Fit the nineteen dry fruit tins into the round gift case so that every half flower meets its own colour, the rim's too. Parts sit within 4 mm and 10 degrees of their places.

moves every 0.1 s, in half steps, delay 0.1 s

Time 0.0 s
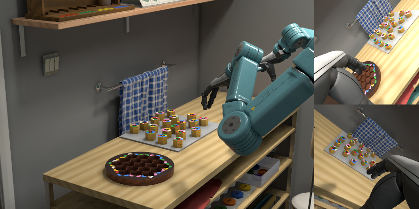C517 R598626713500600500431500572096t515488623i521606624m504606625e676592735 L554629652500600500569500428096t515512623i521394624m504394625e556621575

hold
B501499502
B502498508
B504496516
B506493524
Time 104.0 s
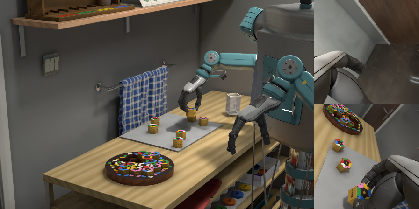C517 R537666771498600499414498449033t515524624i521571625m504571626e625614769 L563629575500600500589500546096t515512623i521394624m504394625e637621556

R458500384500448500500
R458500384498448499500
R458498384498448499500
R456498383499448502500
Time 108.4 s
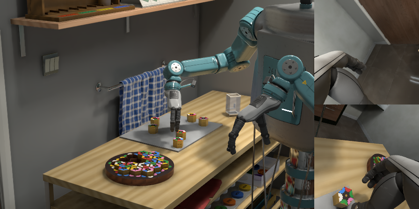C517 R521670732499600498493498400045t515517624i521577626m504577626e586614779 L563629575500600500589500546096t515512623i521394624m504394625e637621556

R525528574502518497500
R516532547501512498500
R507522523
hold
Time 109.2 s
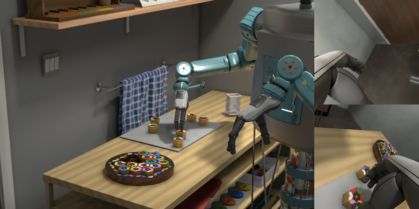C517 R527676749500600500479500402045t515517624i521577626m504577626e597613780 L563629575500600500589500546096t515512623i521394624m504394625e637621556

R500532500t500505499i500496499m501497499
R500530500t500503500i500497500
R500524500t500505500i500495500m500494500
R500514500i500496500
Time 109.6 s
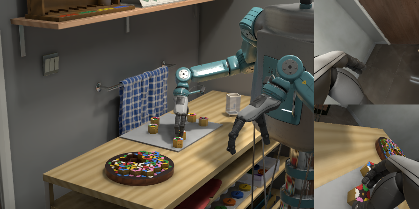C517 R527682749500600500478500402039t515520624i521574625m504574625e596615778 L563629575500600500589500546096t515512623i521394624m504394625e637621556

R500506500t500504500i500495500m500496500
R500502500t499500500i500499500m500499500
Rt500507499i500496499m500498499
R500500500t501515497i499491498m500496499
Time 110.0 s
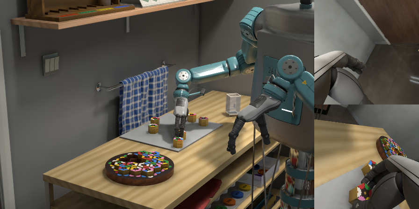C517 R527684749500600500478500402035t515521624i521571625m504571625e596616778 L563629575500600500589500546096t515512623i521394624m504394625e637621556

R500490500t502520495i499488497m500494498
R500476500
R500456500t502519495i500487497m500492498
R498440499500502500500
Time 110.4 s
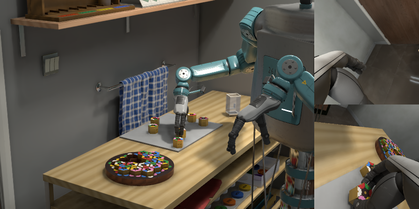C517 R527679749500600500478500403032t515524624i521570625m504571625e597614779 L563629575500600500589500546096t515512623i521394624m504394625e637621556

R494438491501510498500
R486444480500522500500
R475460464500540500500
R467478447500558500500
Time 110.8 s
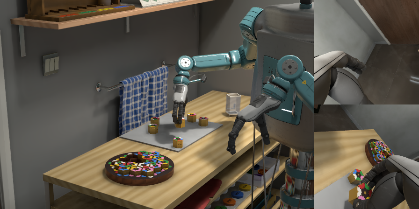C517 R524667745500600501462501407032t515523624i521570625m504570625e599612780 L563629575500600500589500546096t515512623i521394624m504394625e637621556

R456492434500572500500
R450498428500582500500e500558453
R449500425499584502500e492580428
R449498425499586502500e482592403
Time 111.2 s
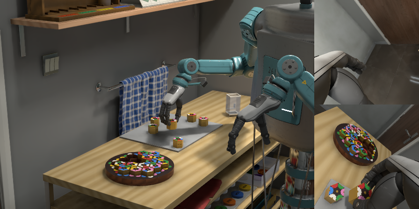C517 R515667732501600501423501436032t515523624i521570625m504570625e599619775 L563629575500600500589500546096t515512623i521394624m504394625e637621556

R448498424499586502500e468592383
R447498426499586502500e456584364
R448500427500586500500e446568353
R449500425500586500500e428542375
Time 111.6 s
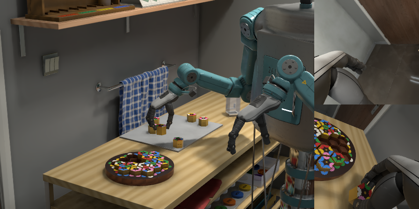C517 R504666716501600500400501493032t515523624i521570625m504570625e593638751 L563629575500600500589500546096t515512623i521394624m504394625e637621556

R449500425500584500500e412520402
R448500427502584501500e397502415
R448500427502584501500e394488408
R449500430502584501500e406476389
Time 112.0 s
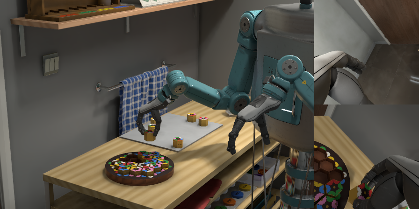C517 R492667698501600500419501559032t515523624i521570625m504570625e569642723 L563629575500600500589500546096t515512623i521394624m504394625e637621556

R453508434500578500500e425468380
R460516438500568500500e441460389
R471530455500550500500
R480536471499532502500
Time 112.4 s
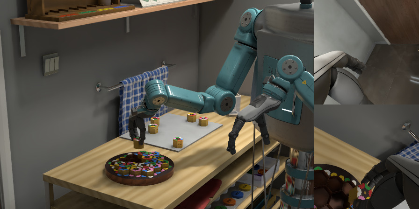C517 R484669687501600500454501589032t515523624i521570625m504570625e558637704 L563629575500600500589500546096t515512623i521394624m504394625e637621556

R491526488499514502500
R498508496500504500500
hold
hold
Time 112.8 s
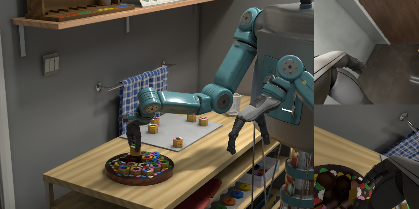C517 R482673684501600500463500593032t515523624i521570625m504570625e554633698 L563629575500600500589500546096t515512623i521394624m504394625e637621556

hold
R500512500501498498500
R500522500505498496500
R500530500
R500532500
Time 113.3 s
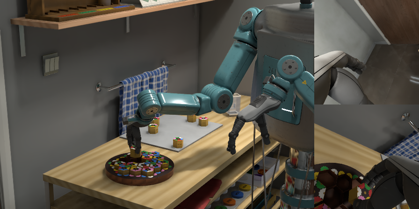C517 R482676684502600501462500593032t515523624i521570625m504570625e554633697 L563629575500600500589500546096t515512623i521394624m504394625e637621556

R500532500
R500528500t500515497i500490498m500495498
R500520500t500505499i500497499m500498499
R500512500t500499500i500501500m500501500
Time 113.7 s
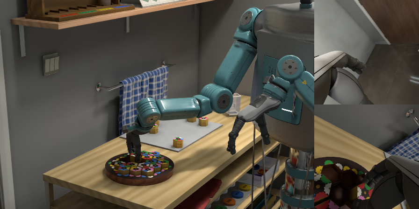C517 R482683684502600502462499593032t515523624i521570625m504570625e554633697 L563629575500600500589500546096t515512623i521394624m504394625e637621556

Rt500499500i500502500m500501500
R500500500t500499500i500502500m500502500
R500488500t500498500i500502500m500503500
R501472503t500496500i500504500m500505500
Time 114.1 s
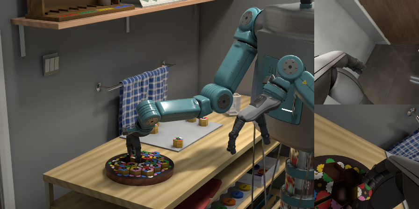C517 R482684684502600502462499593036t515521624i521572625m504572625e554633697 L563629575500600500589500546096t515512623i521394624m504394625e637621556

R502456515t500496500
R505448534
R509452562500502500500t500499500
R514464585
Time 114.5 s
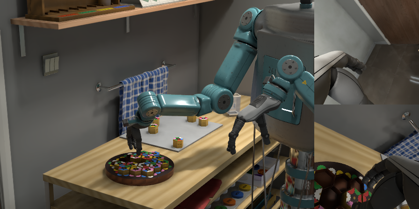C517 R483675688502600502462499593044t515517624i521576625m504577625e555634699 L563629575500600500589500546096t515512623i521394624m504394625e637621556

R517482606500504500500
R518494616e526522581
R520500622502502501500
R519500624502502501500
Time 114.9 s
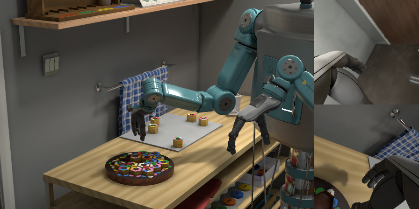C517 R487670712502600501464499593045t515517624i521576625m504577625e562640718 L563629575500600500589500546096t515512623i521394624m504394625e637621556

R519500624500504500500
R520500622
R520500622502502501500
R520500622501502503500e534494572
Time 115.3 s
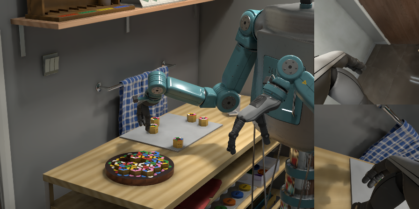C517 R491670738501600501466499594045t515517624i521576625m504577625e569641733 L563629575500600500589500546096t515512623i521394624m504394625e637621556

R520500622501504503500e532490571
R519500624
R517500623502502501500
R519500619502502501500
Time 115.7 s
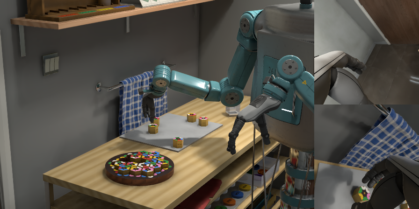C517 R495670761500600501467499595045t515517624i521576625m504577625e574639744 L563629575500600500589500546096t515512623i521394624m504394625e637621556

R520508610
R515516598502502501500
R512524573
R507528546500502500500
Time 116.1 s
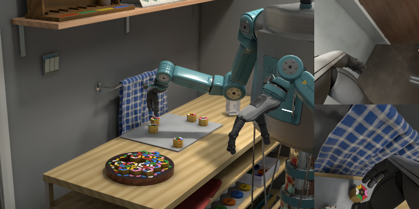C517 R498672784500600502469498595045t515517624i521576625m504577625e579636753 L563629575500600500589500546096t515512623i521394624m504394625e637621556

R504520521500502500500
hold
hold
hold
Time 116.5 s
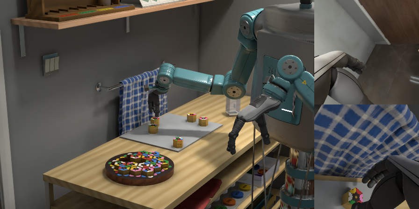C517 R499676791500600502470498595045t515517624i521576625m504577625e580635754 L563629575500600500589500546096t515512623i521394624m504394625e637621556

R500512500
R500524500t500502500i500498500m500498500
R500530500t500505500
R500530500t500502500m500498500
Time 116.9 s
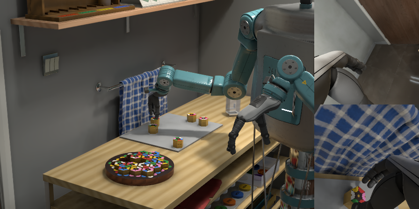C517 R499680791500600502470498595042t515519624i521575625m504576625e580636753 L563629575500600500589500546096t515512623i521394624m504394625e637621556

R501522498t500505500i500495500m500495500
R501514498t500504500m500495500
R500506500t500504500i500495500m500495500
Rt500499500i499500500m500499500
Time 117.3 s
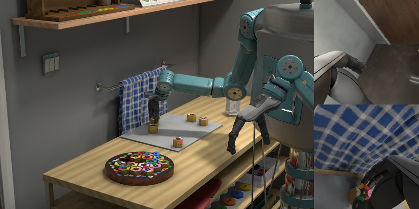C517 R499683791499600502470498595035t515522625i521571625m504572626e580636752 L563629575500600500589500546096t515512623i521394624m504394625e637621556

Rt500505499i499497499m500499499
R500500500t501511498i500494499m500497499
R500490500t501514497i500492498m500496499e504496509
R500478500
R500456500t501513497i500491498m500495499
R499440497
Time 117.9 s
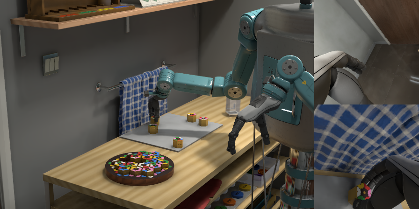C517 R499680791500600502470498595033t515523624i521570625m504571625e580635754 L563629575500600500589500546096t515512623i521394624m504394625e637621556

R498436485500496500500
R496442465500490500500
R493460435500482500500
R490478408500474500500
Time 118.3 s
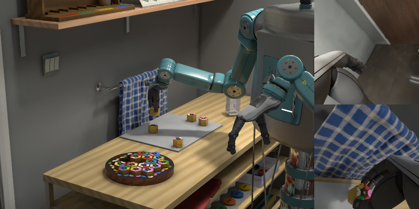C517 R499667785499600502465498594033t515523624i522570625m504571625e580635755 L563629575500600500589500546096t515512623i521394624m504394625e637621556

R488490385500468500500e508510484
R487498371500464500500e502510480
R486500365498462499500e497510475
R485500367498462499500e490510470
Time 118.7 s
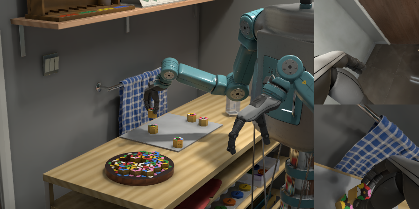C517 R496666760499600502444497583033t515523624i522570625m504571625e581638750 L563629575500600500589500546096t515512623i521394624m504394625e637621556

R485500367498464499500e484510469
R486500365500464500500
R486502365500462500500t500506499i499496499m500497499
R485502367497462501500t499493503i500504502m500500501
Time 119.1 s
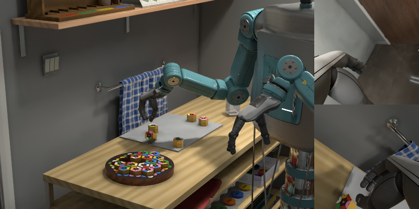C517 R493666732498600502423497564014t516535622i521562623m504566624e576640742 L563629575500600500589500546096t515512623i521394624m504394625e637621556

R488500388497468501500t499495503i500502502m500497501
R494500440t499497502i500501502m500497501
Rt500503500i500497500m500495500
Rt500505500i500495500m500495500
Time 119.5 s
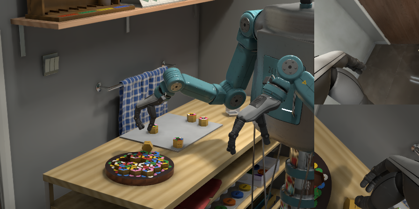C517 R491666713498600502413497550019t515531624i521564625m504564625e573641737 L563629575500600500589500546096t515512623i521394624m504394625e637621556

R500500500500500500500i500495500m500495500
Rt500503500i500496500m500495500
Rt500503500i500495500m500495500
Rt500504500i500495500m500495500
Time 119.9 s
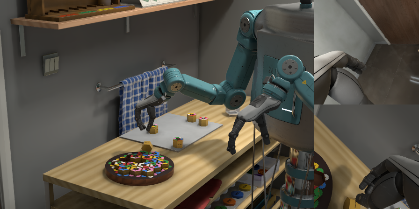C517 R491666713498600501413497550007t516536624i521558625m504557625e573641737 L563629575500600500589500546096t515512623i521394624m504394625e637621556

Ri500495500m500495500
Rt500497500i500502500m500504500
R501504505493496503500t499490500i500510500m500511500
R503508514487490506500t500485500i500516500m500515500
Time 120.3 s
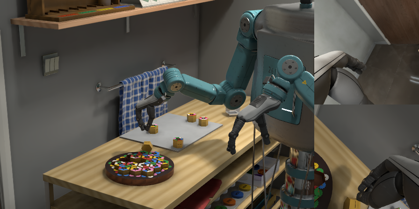C517 R491666713498600501413498549004t516537624i521555625m504555625e574641738 L563629575500600500589500546096t515512623i521394624m504394625e637621556

R504516528478480510500t500482500i500519500m500517500
R505524538467472513500t500482500i500519500m500518500
R507530546457466514500t500486500i500514500m500515500
R508532549450462514500m500509500
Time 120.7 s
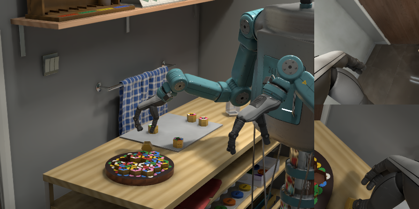C517 R491669717493599485407499538040t515520624i521575626m504574625e582639747 L563629575500600500589500546096t515512623i521394624m504394625e637621556

R504530547452464510500
R502526543458470507500
R500520535466478505500
R499514525475486503500
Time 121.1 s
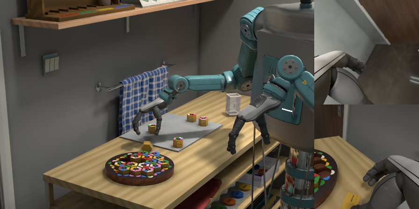C517 R493676727495586449401500511056t515511624i521582626m504582625e589626768 L563629575500600500589500546096t515512623i521394624m504394625e637621556

R499506513486492501500
R500502504
hold
hold
